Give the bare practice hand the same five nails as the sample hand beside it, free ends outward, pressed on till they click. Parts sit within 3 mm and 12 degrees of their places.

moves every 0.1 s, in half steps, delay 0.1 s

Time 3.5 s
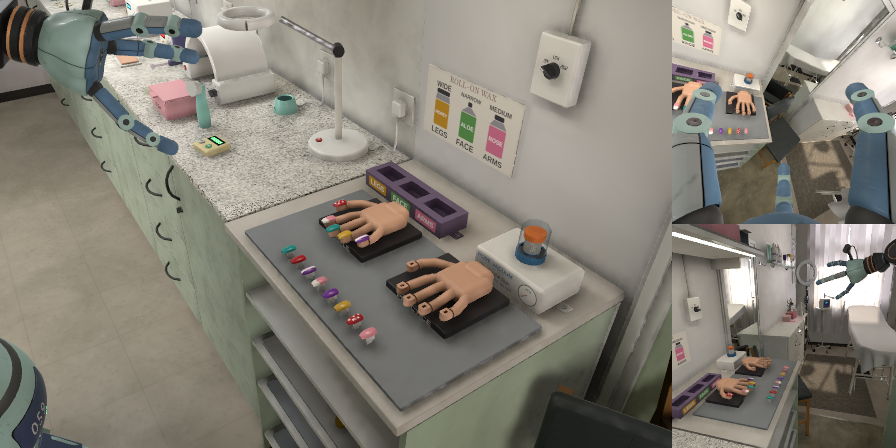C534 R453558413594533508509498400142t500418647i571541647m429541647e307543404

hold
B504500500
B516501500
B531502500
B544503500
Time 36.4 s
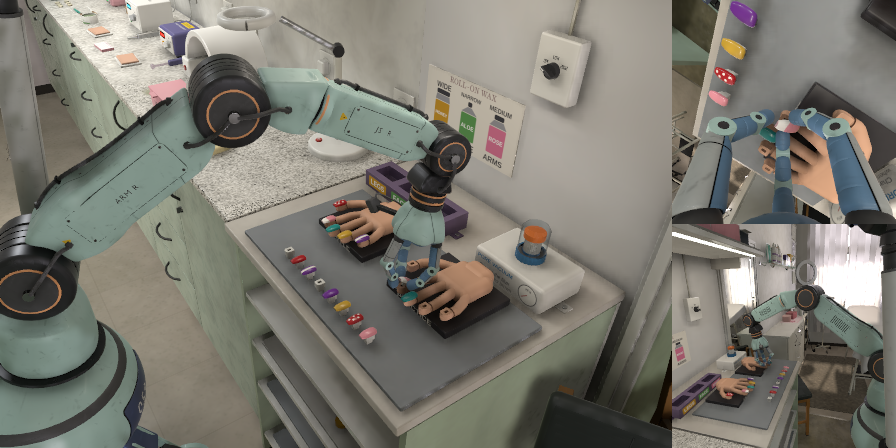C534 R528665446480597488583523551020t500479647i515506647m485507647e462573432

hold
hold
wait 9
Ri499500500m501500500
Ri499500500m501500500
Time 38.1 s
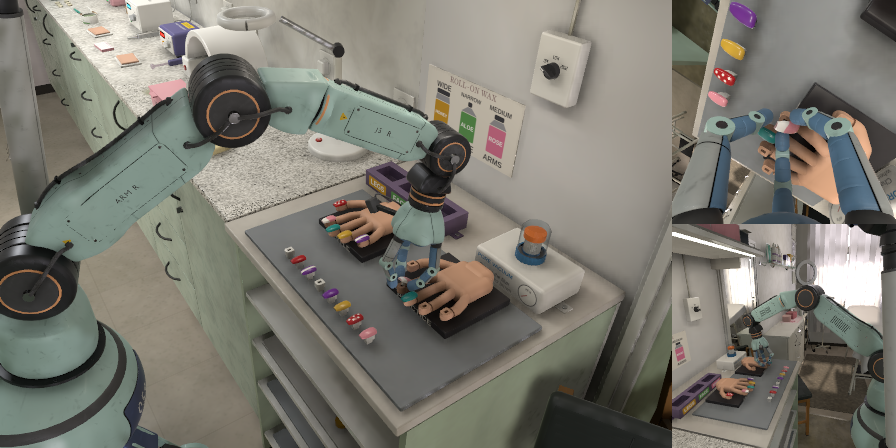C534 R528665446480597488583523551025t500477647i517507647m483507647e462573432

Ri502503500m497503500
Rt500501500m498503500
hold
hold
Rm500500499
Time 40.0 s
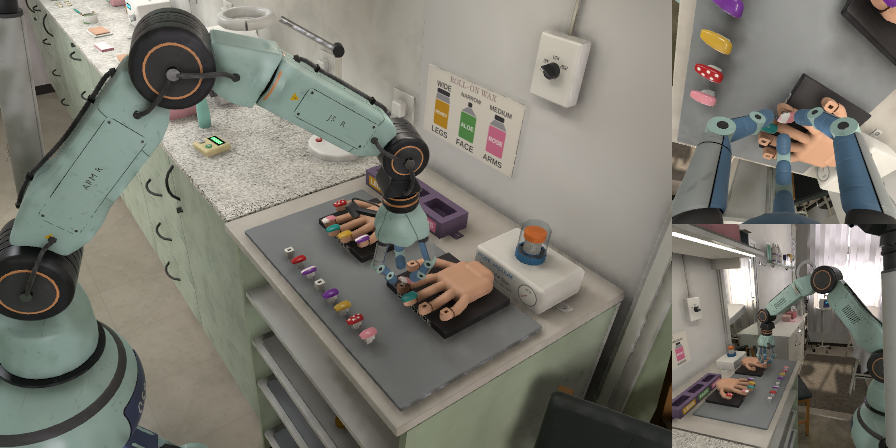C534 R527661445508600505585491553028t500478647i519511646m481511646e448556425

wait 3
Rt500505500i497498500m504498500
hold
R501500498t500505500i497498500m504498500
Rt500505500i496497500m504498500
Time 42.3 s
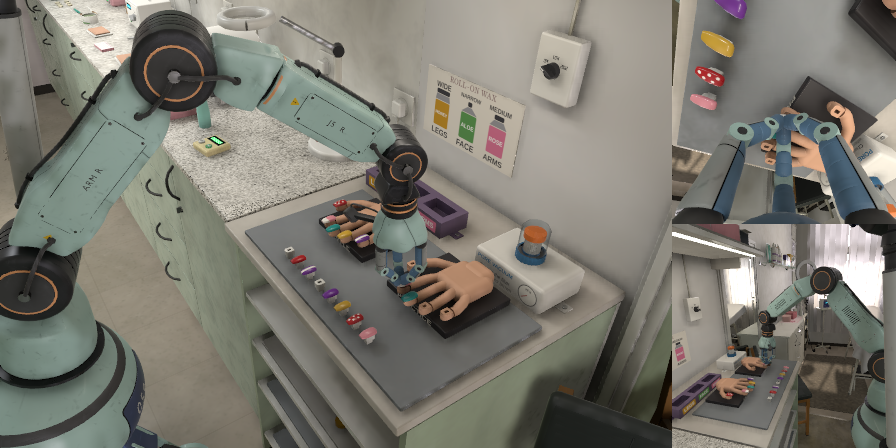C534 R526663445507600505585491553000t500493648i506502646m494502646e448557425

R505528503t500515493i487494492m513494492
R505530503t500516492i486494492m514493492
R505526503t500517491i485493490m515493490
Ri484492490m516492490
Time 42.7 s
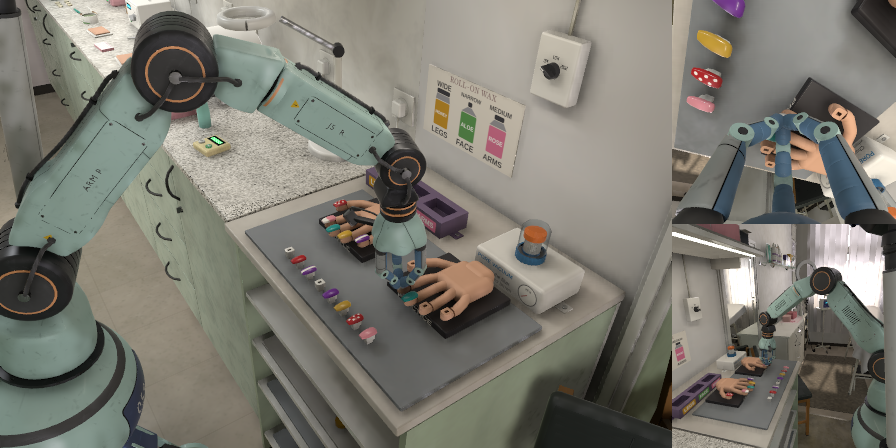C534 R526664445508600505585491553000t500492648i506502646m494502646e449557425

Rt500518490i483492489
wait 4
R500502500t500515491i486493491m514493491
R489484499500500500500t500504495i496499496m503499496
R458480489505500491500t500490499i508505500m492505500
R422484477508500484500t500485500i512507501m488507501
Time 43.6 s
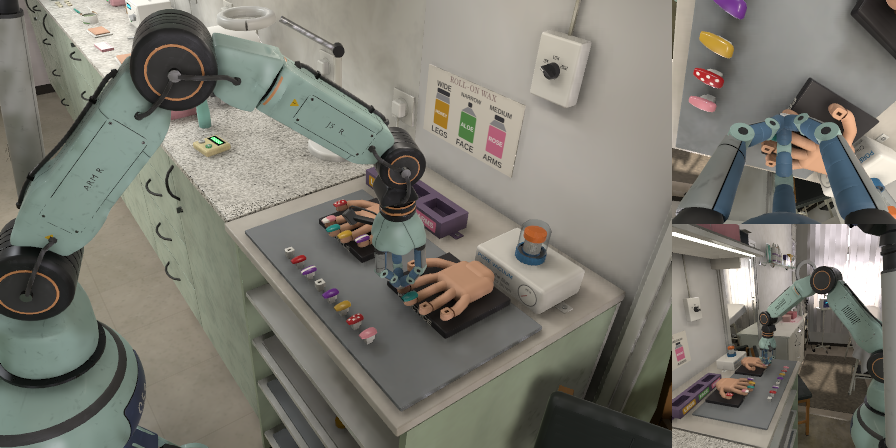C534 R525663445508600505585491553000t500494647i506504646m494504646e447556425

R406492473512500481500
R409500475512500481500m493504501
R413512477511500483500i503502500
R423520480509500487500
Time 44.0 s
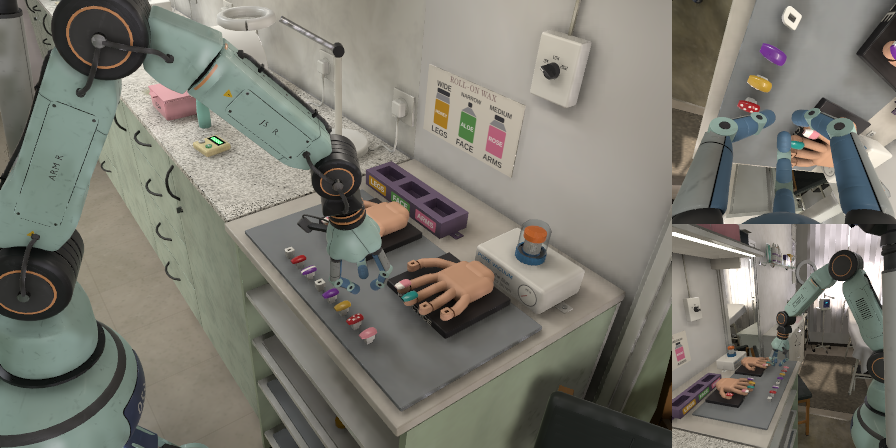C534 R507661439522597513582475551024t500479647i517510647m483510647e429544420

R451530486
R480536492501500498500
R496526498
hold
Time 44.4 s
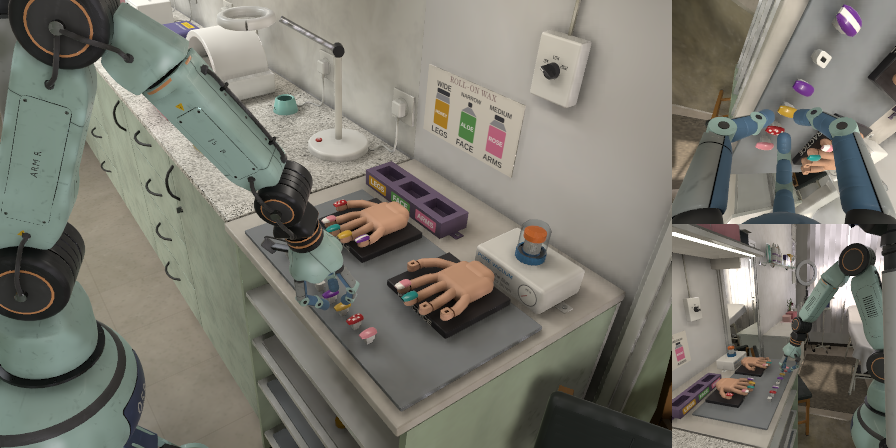C534 R496667436528594517580467550026t500479647i518511646m482510647e423541418

hold
hold
hold
hold
hold
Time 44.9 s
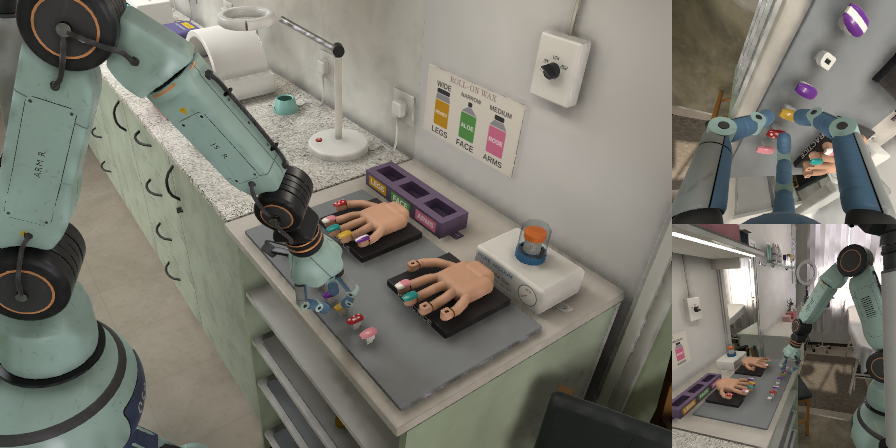C534 R496668436528595517580467550026t500479647i518511646m482510647e424541418

R503518504
R507532508
R510530507
R509518505
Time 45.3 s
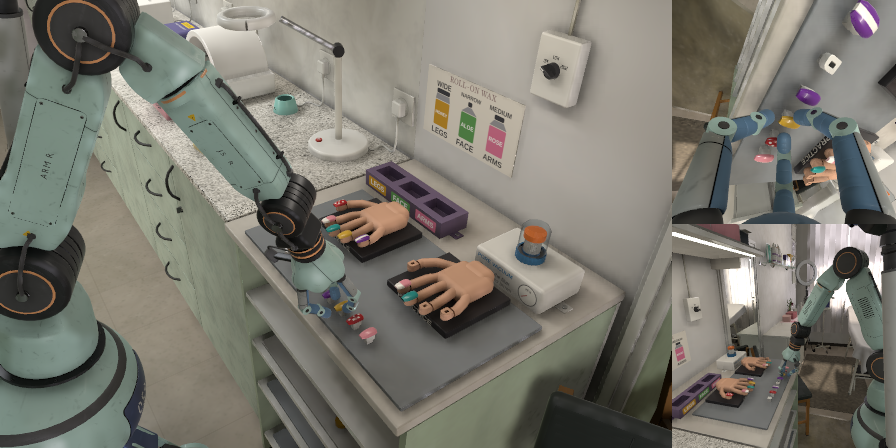C534 R497673437528595517581468550026t500479647i518511646m482510647e428543419

R504508502
hold
hold
hold
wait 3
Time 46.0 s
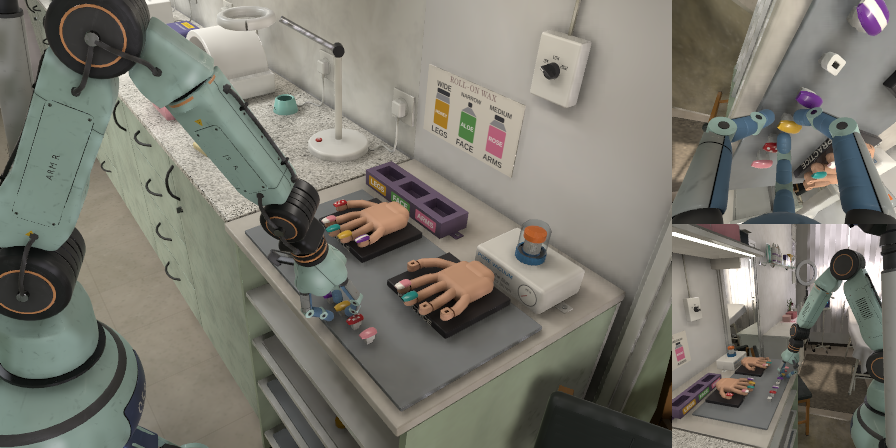C534 R498674438528595517580468550026t500479647i518511646m482510647e430544419

Ri495497501m505497500
hold
Ri495497500m505497500
Ri495497499m504498500
Ri492496498m507497499
Ri491496497m507496498
Ri490495496m509496497
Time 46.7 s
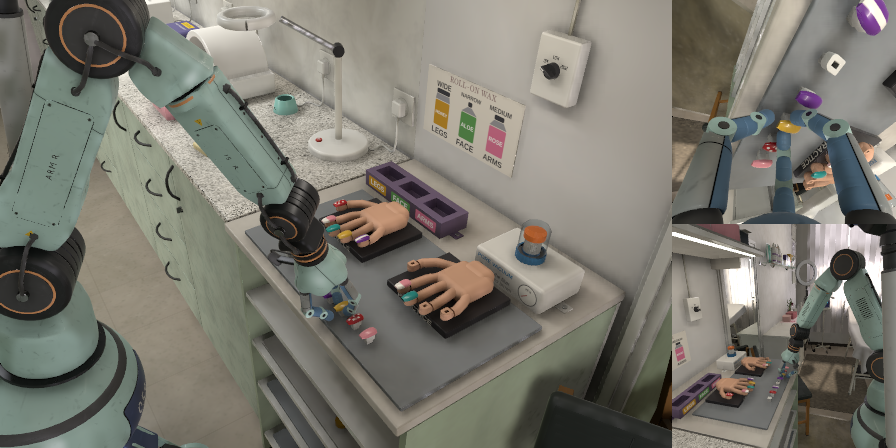C534 R498674438528595517580467550020t500479647i515508648m486508648e430544419

Ri489496495m511496495
Rm511497495
Ri488498495
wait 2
R500500500
R502496501
R502482501
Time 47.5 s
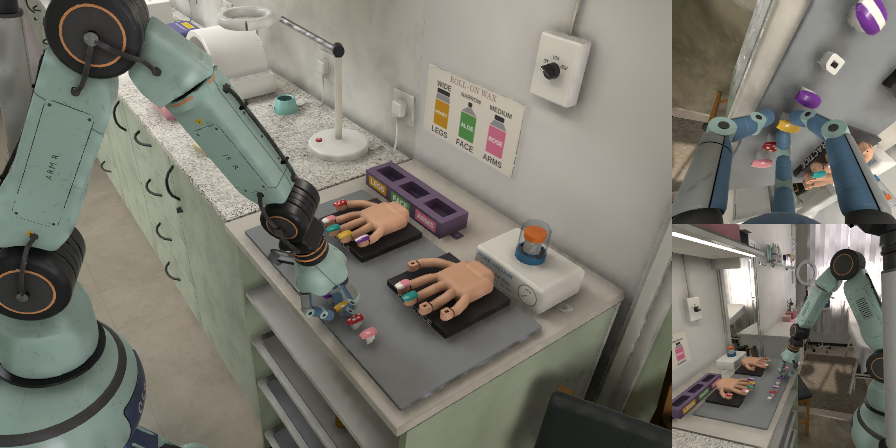C534 R498674438528595517580467550019t500479647i514507648m486507648e430544419

R503466499
R513446498
R527432496499500502500
R547440496494500512500
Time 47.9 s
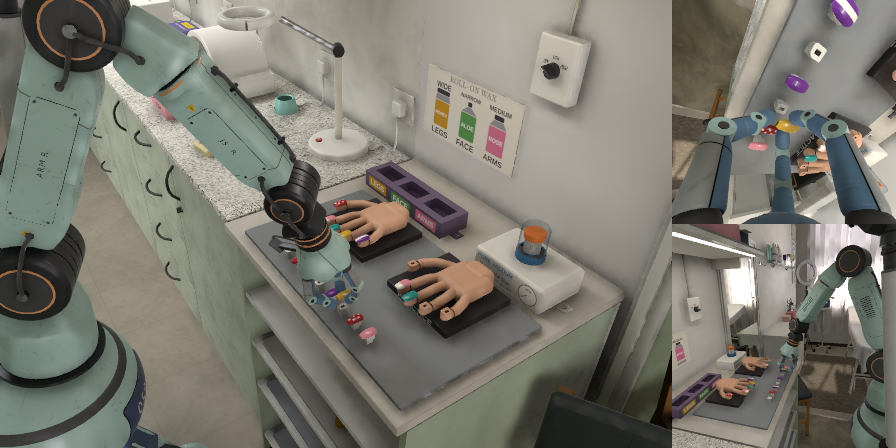C534 R500665438528595517580468550019t500479647i514507648m486506648e425542419

R562462494487500525500
R573482491482500531500
R576494488480500530500
R576498488480500530500
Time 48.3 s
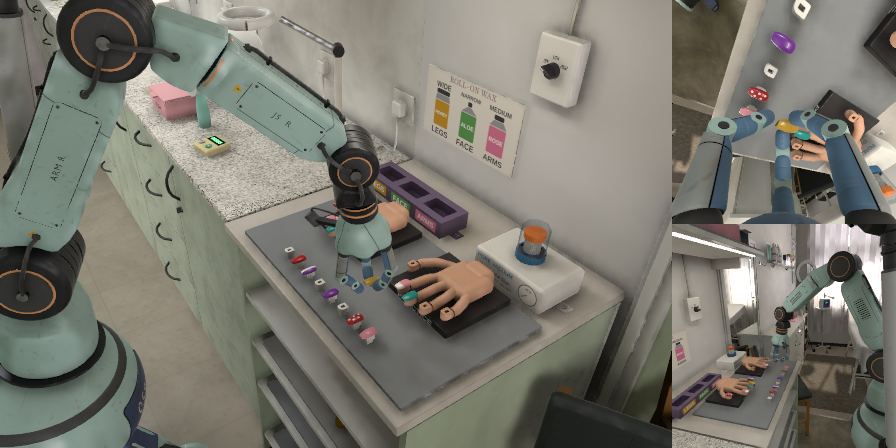C534 R514657436510599507584488552019t500479647i514507648m486506648e433546420

R574500492481500528500
R574500492481502528500
R570502491484502526500
R556504493488500519500
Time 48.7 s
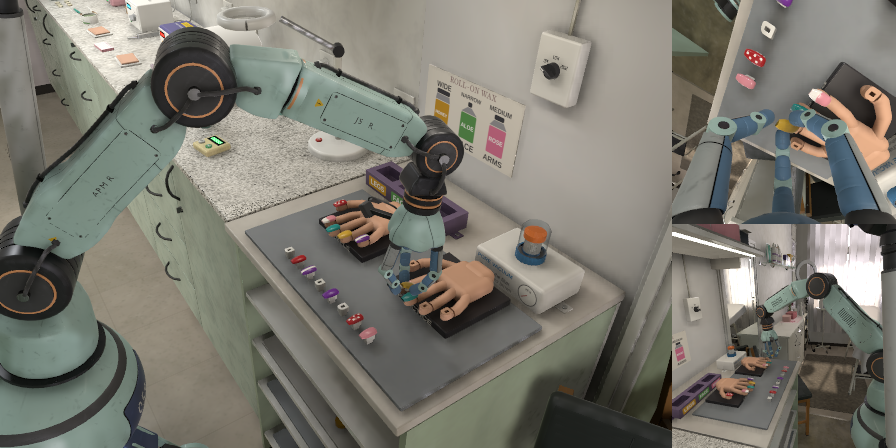C534 R529657433487599492584515552019t500479647i514507648m486506648e454562424

R539506495492500511500
R519504499
R506502501
hold
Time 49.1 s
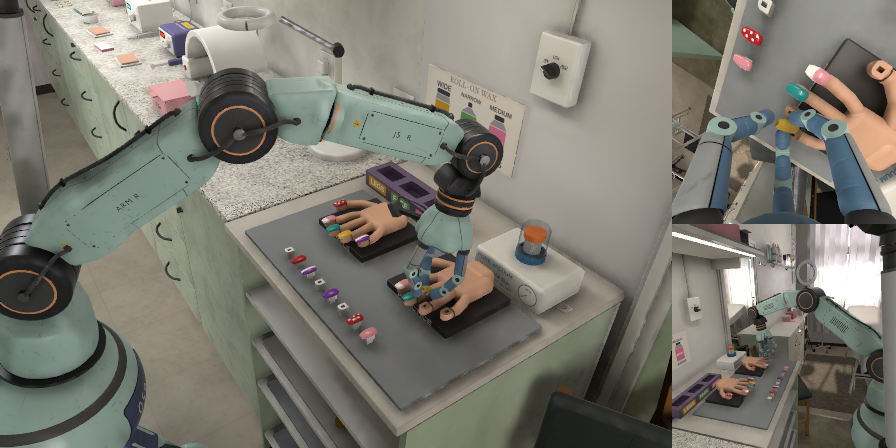C534 R536658432480597487583524551019t500479647i514507648m486506648e465576426

hold
R500500500
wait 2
R502512501500498500500i499500499m501501499
R502524501
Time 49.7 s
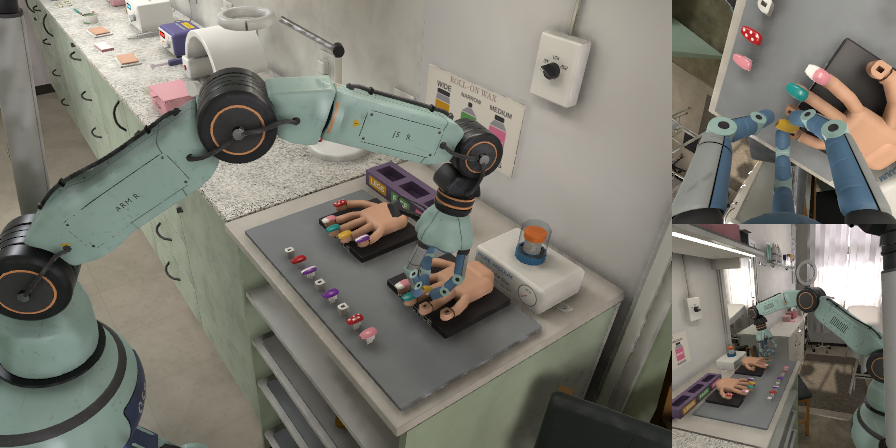C534 R536658432480597488583523551019t500479647i514507648m486506648e465576426

R502524501
R500518500m503500499
R500512500m503499499
R500506500m502499499
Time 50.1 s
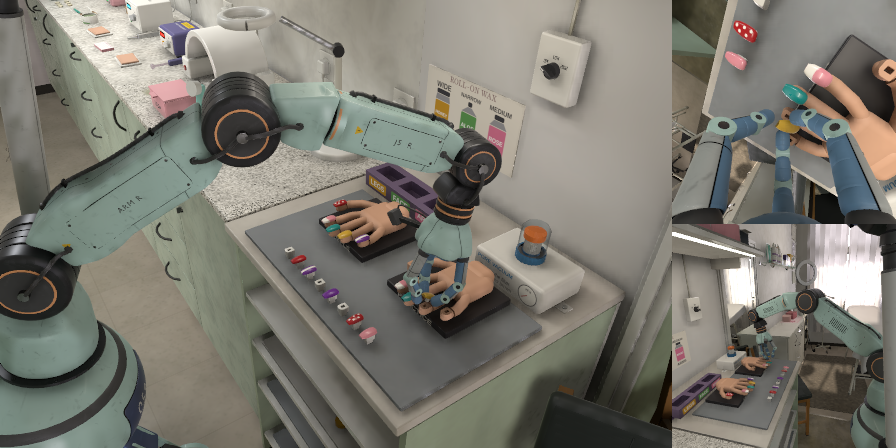C534 R536663432480597487583524551020t500479647i515508648m485507647e466577426

R500504500
R500504500
hold
hold
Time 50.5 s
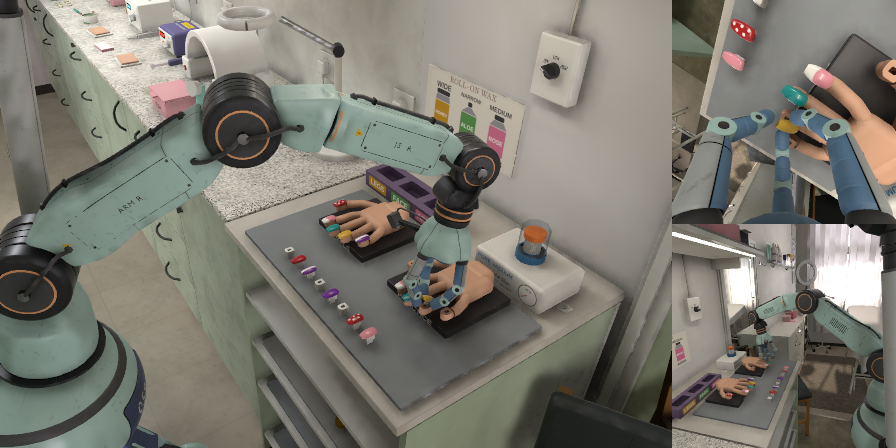C534 R536664432480597487583523551020t500479647i515508648m485506647e466578426

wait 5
R499500502
hold
R499500502
hold
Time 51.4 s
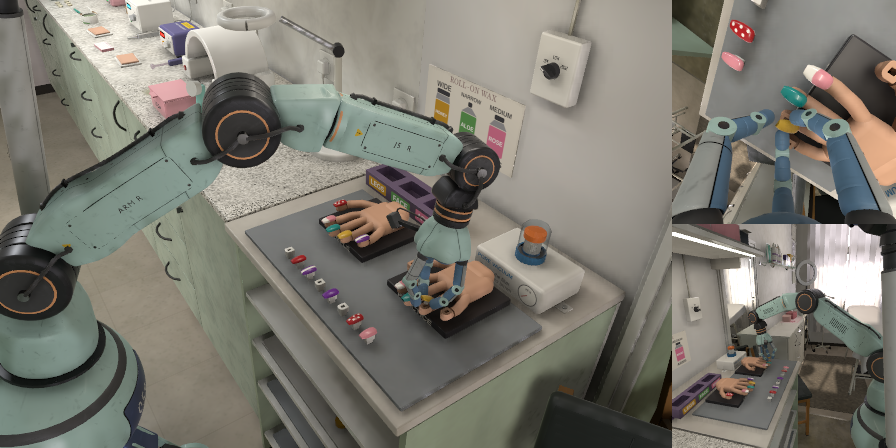C534 R536664433480597487583523551020t500479647i515508648m485506647e466578426

R500502500
R500504500
R500504500
R500504500
hold
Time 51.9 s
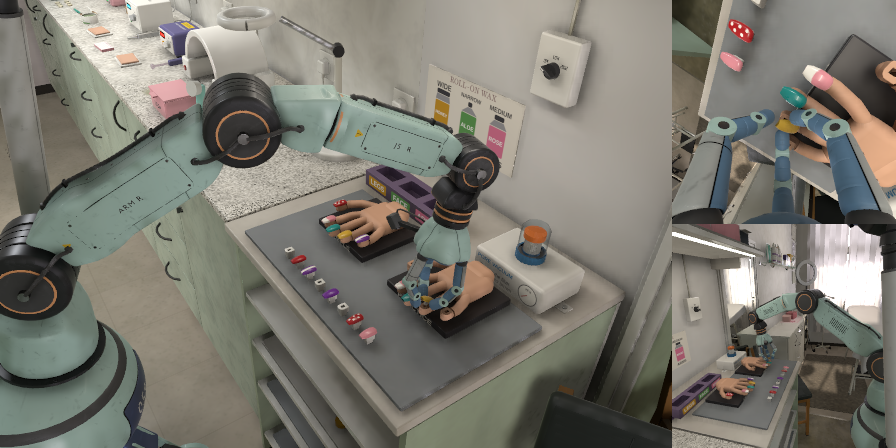C534 R536665433480597487583523551020t500479647i515508648m485506647e466578426

R500502500
hold
hold
hold
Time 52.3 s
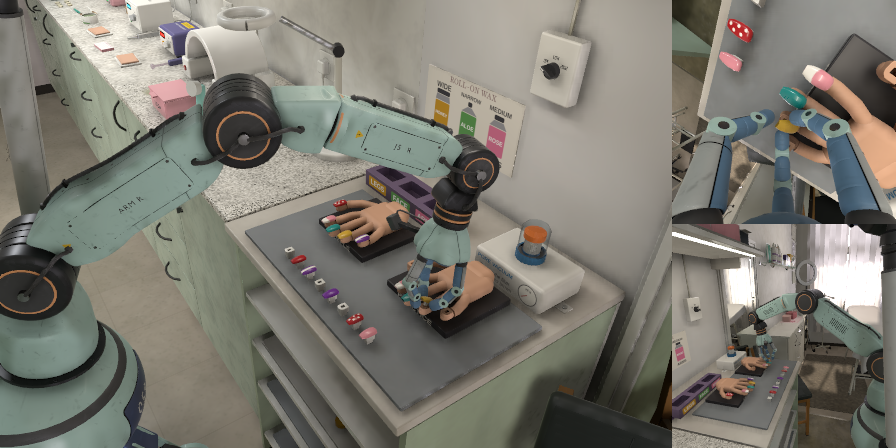C534 R536665433480597487583523551020t500479647i515507648m485506647e467578426

R499502502
hold
hold
R500500500
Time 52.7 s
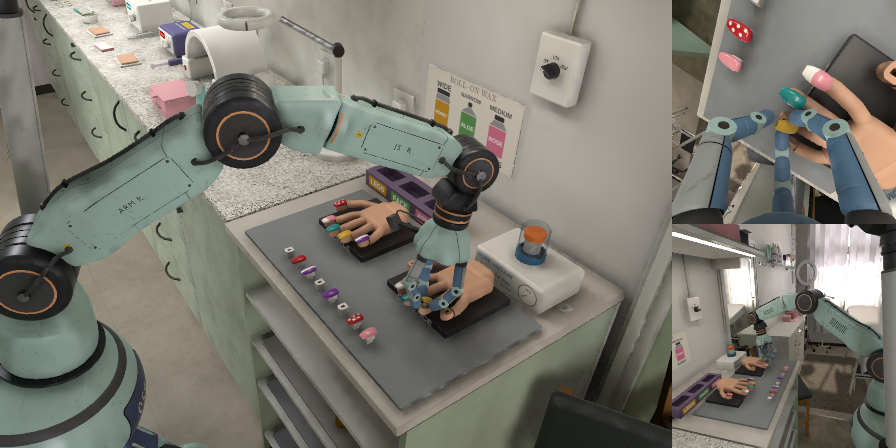C534 R536665433480597487583523551020t500479647i514507647m484506647e466578426

hold
hold
Ri499500499m502500499
hold
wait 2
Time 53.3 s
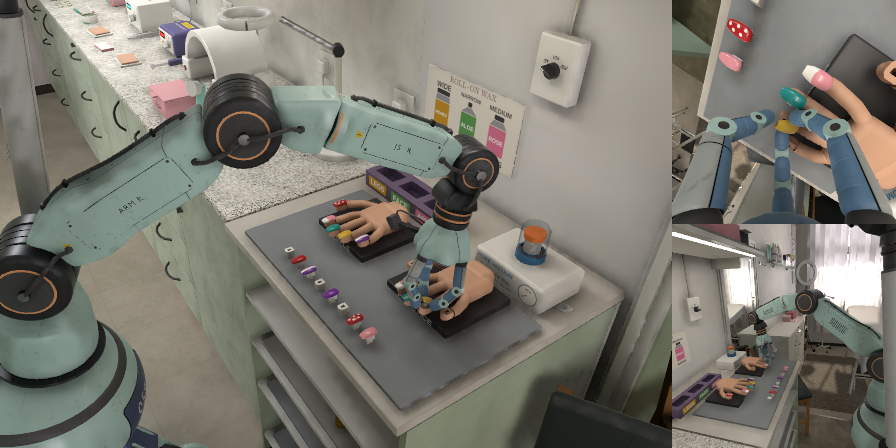C534 R536665433480597487583523551020t500479647i515507647m484506647e467578426

hold
hold
Ri499500500m501500500
Ri499500500m500499500
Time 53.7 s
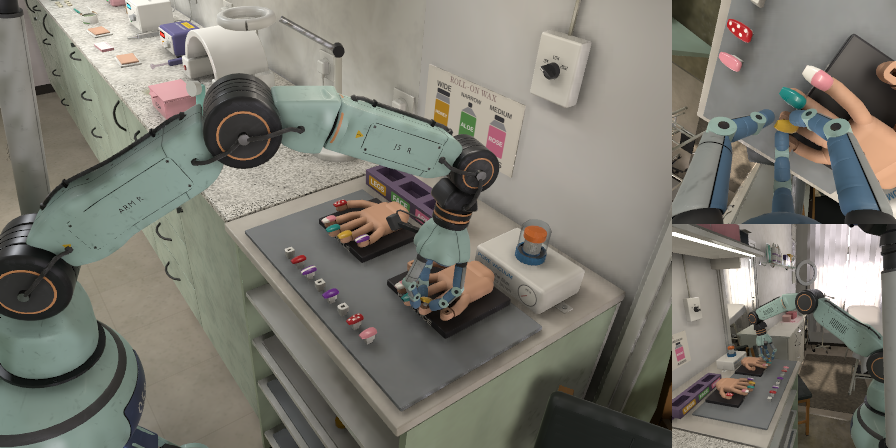C534 R536665433480597487583523551020t500479647i515507647m485506647e467578426

Rt500498500i502501500m498501500
Rt500497500i503502500m497502500
Rt500499500
Ri504503500m497503500
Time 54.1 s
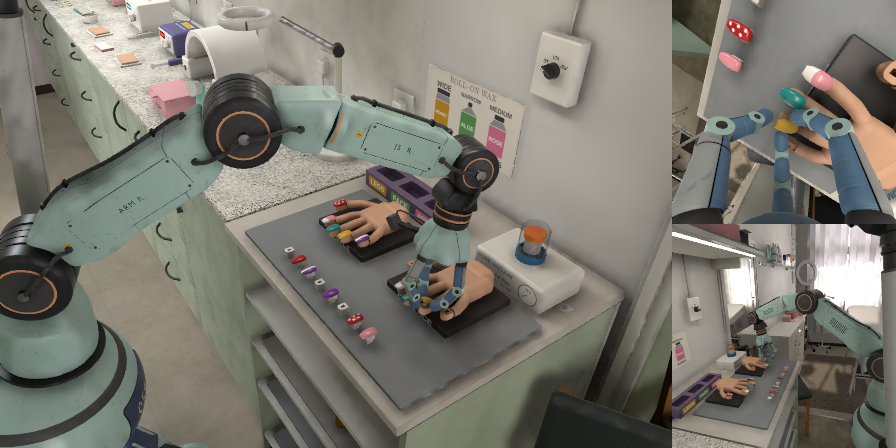C534 R536665433480597487583523551025t500477647i516508647m482507647e467578426

Rt500501500m498503500
Rm499503500
Ri500501500
hold
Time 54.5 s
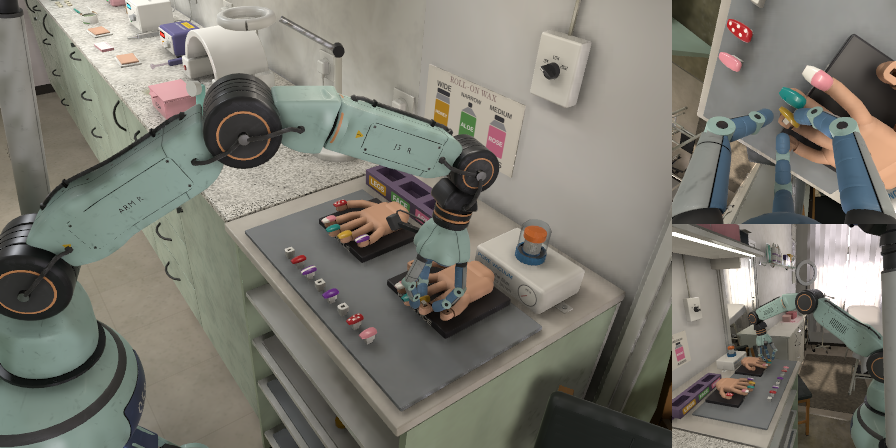C534 R536665433480597487583523551029t500478647i520511647m480510647e467578426

hold
hold
R500498500
R500496500
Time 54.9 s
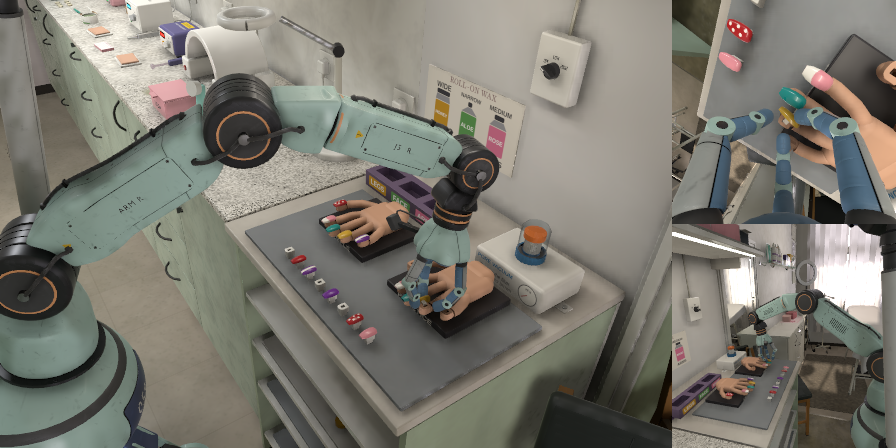C534 R536665433480597487583523551029t500478647i519511647m480510647e467578426

R500492500504500497500
R500488500507500490500
R497486496512500481500
R494484495515500476500
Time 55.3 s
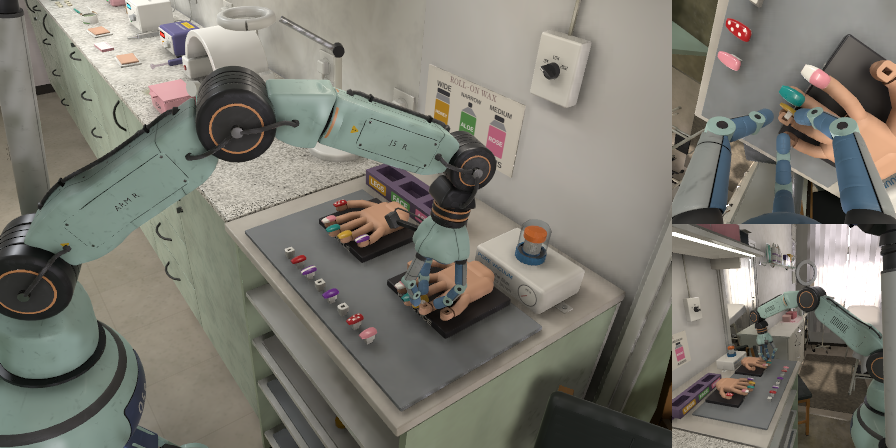C534 R536663433485599491584517552029t500478647i519511647m480510647e465575425

R491486495517500473500
R493490496517500473500
R496494495513500480500
R497498496506500489500
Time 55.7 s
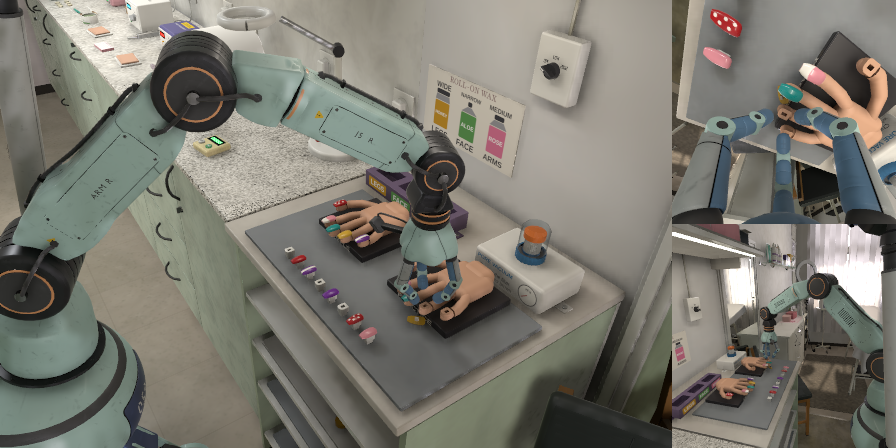C534 R535661432505600503585494553029t500478647i519511647m480510647e455562421

hold
hold
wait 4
Rt500497499i498499500m502500500
Rt500493501
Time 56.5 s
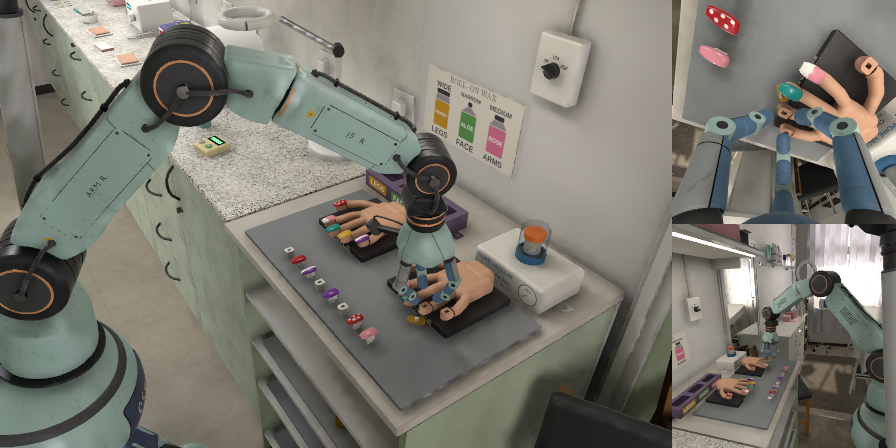C534 R535661432508600504585491552029t500478647i519511647m480510647e452560420

Rm502499500
Rt500493501i498499500m502499500
Rt500493501i498499500m502499500
Rt500493501i498499500m502499500
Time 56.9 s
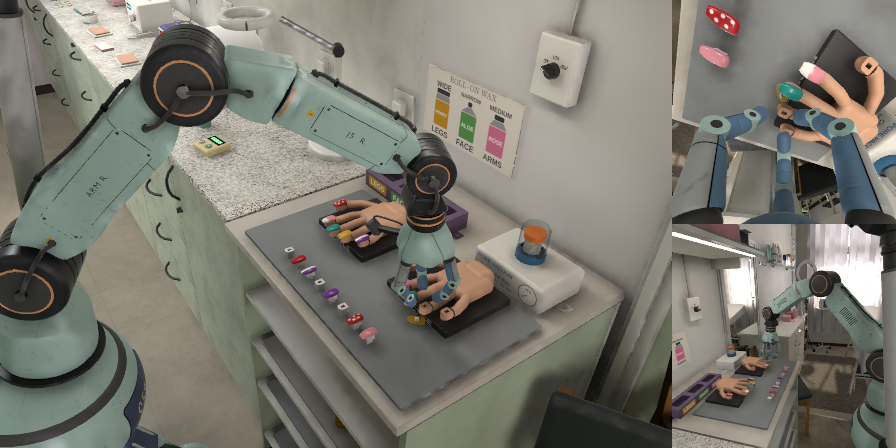C534 R535661432508600504585491552031t500471648i517510647m483510647e452560420

Rt500493501i498499500m502499500
Rt500493501i498499500m502499500
Rt500493500i498499500m502499500
Rt500493500i498499500m502499500
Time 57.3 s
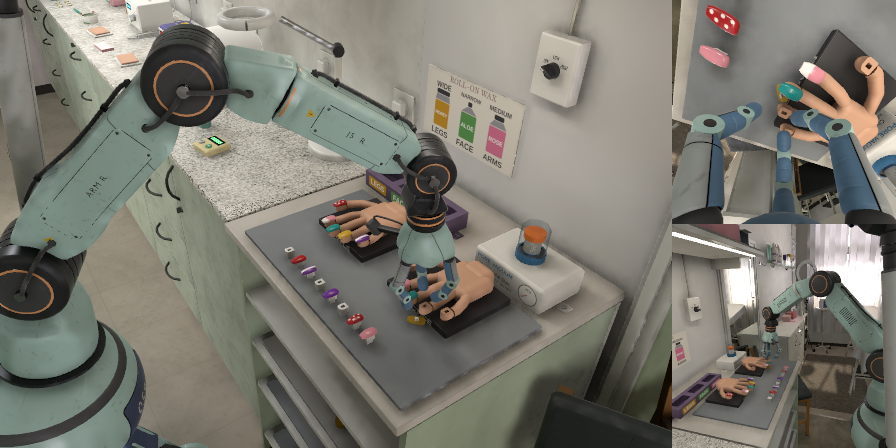C534 R535661432508600504585491552033t500462649i515509647m485509647e452560420

Rt500493500i498499500m502499500
Rt500493500i498499500m502499500
R500498500500502500500t500491500i498498500m503499500
R500494500501508503500t500491500i498498500m503499500
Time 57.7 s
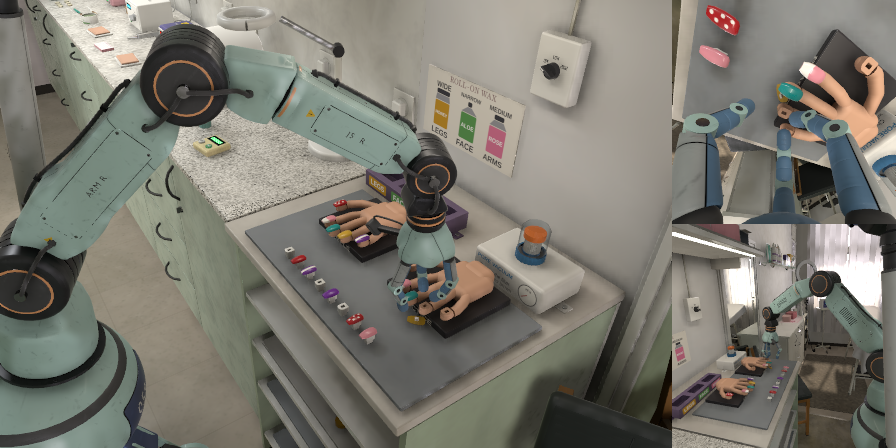C534 R535661432508600504585491552036t500453649i513508647m487508647e452560420

R499492502500516504500t500491499i498498500m503498500
R496494503500530509500t500491499i497499500
R494498503500542513500t500492499i497499500m503498500
R495500502502548514500i497498500m503498500
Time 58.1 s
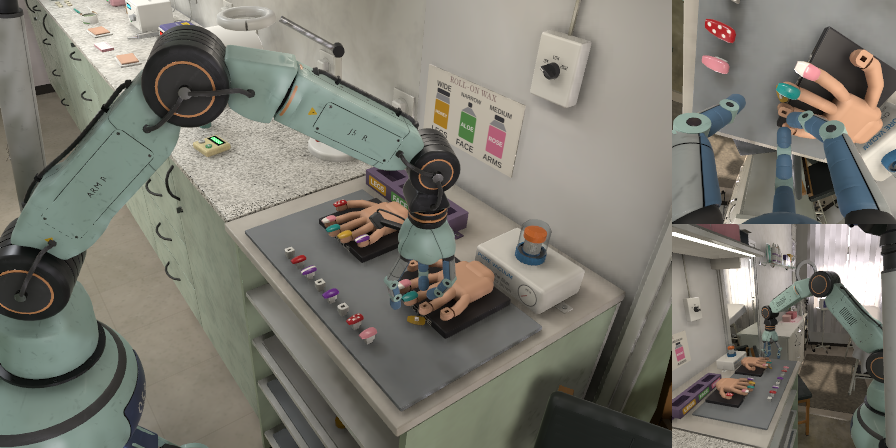C534 R535659432504600504591495541039t500442648i511506647m490506647e453561421

R495502502502550514500t500496500i497498499
R493500501500550513500m502499499
R492500503499550515500t500498500
R492500503501550516500t500498500
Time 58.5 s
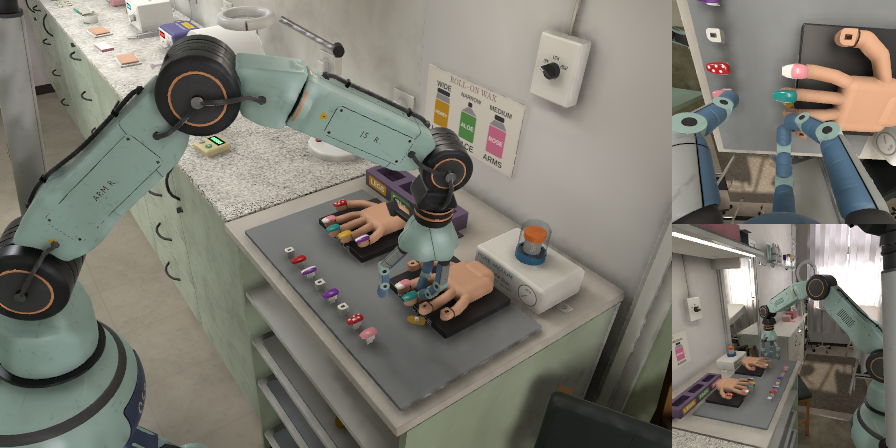C534 R533659433495600504600505504039t500435648i508504647m492504647e456564421

R495502502502552514500t500498500
R495502502500552513500t500498500
R492500503502550514500t500498500
R492500503504550513500t500498500
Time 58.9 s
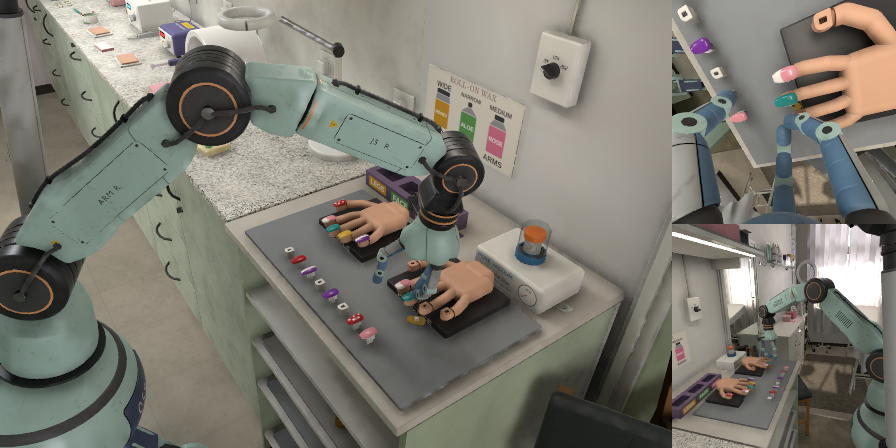C534 R531659433486599508593516466040t500433648i507504647m493504647e459567420

R493502501508550511500t500498500
R491502500511550508500t500498500
R491500500512550506500t500498500
R491500500512550506500t500498500
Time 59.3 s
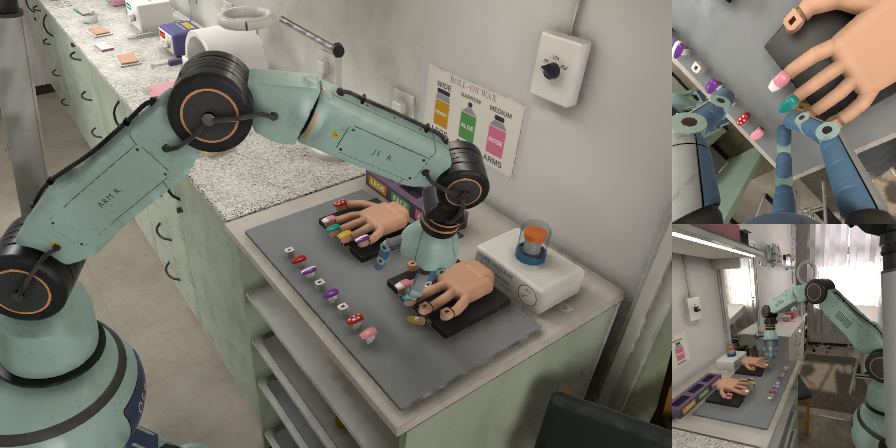C534 R529659434482596520571527435041t500431648i507504647m493504647e459567418

R490500502515550506500t500498500
R490500502515548506500t500498500
R488500501512548506500t500498500
R488500501512550506500t500497500
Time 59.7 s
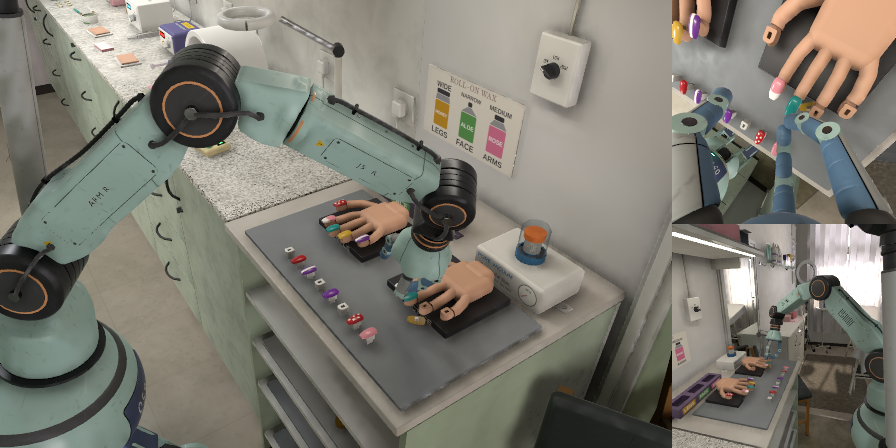C534 R527659435488593535541537417043t500428648i507504647m493504647e456564414

R490500502512550506500
R490500502515550506500t500497500
R490502502514550503500t500497499
R489500503513550500500t500496499
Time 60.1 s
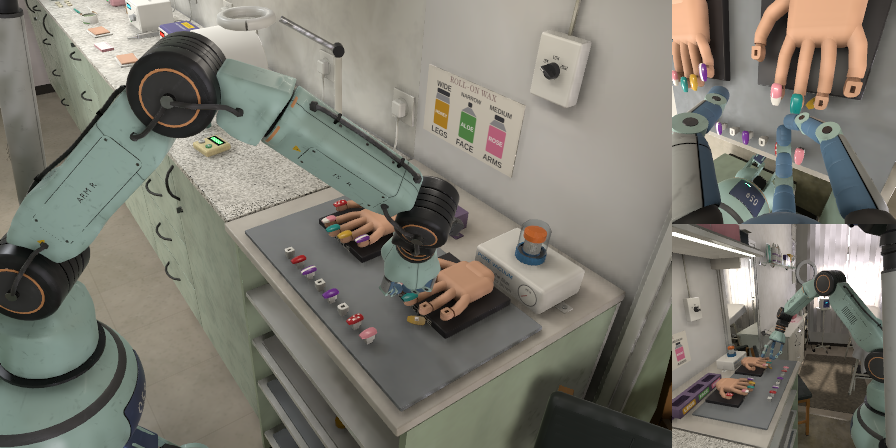C534 R526659435499588547505547412045t500425648i507504647m493504647e452559411

R487500502512548495500
R487500502512548490500
R487500504512550490500t500498500
R488502505512550490500t500498500
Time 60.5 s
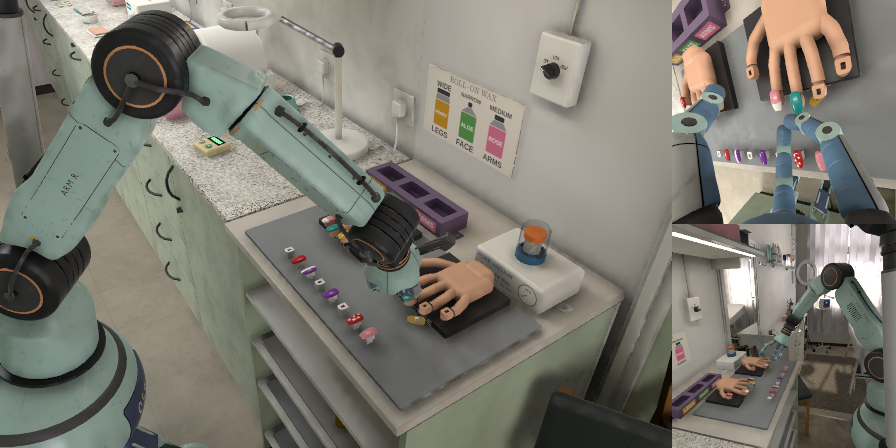C534 R524659436521583552474556421048t500421647i507504647m493504647e443552411

R488502505512550490500t500497499
R488502505514550491500t500496499
R491502504514550491500
R493504505512550490500
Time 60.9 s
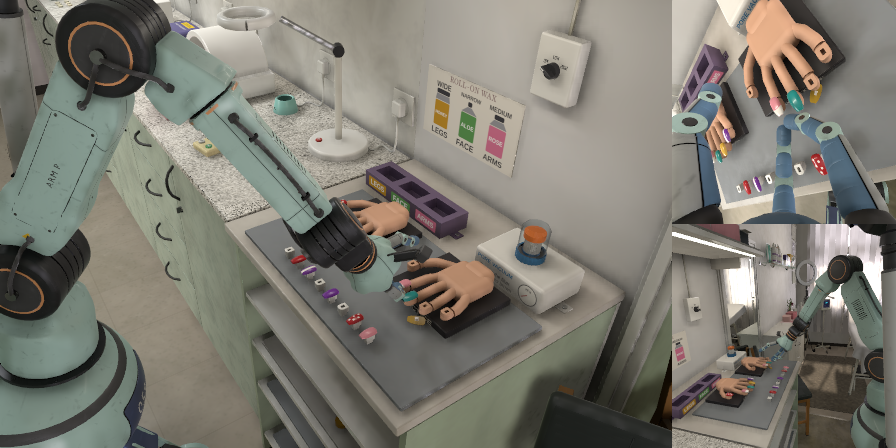C534 R522659437545576547451565441050t500418646i507504647m493504647e435547413

R493508505512548490500
R493520505510542494500
R494534503507532495500
R496540500504518497500
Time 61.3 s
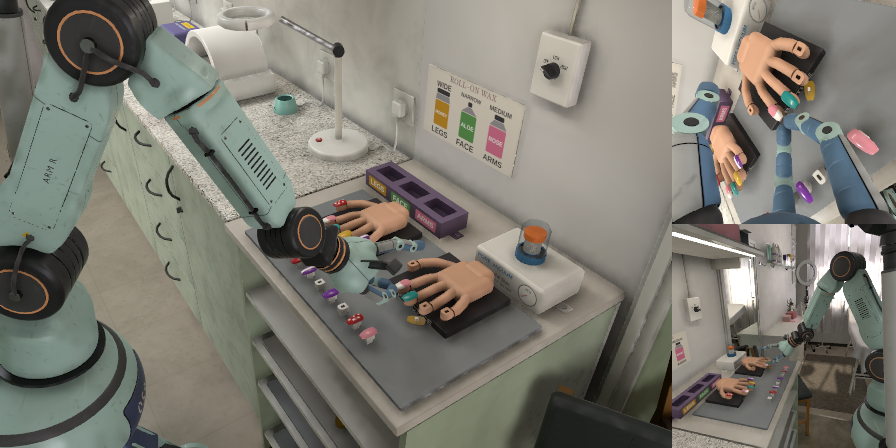C534 R520662437564570533439572466052t500416646i507504647m493504647e432545416

R501536498
R503522499
hold
hold
